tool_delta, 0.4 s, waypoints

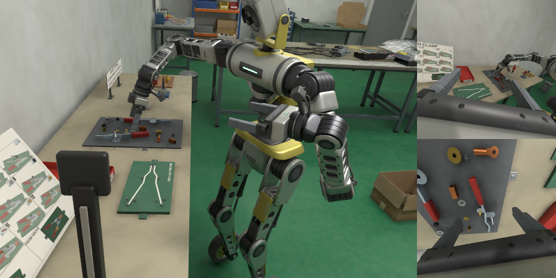R -287 557 1147, -30 95 -9, 28 -1 -96, 110. L 108 302 689, -84 7 53, 53 -2 85, 110. Base. Camera 648, 3 48 88, 100 -6 0

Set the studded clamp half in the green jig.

R503485507504499494500 L500500500 B500500500
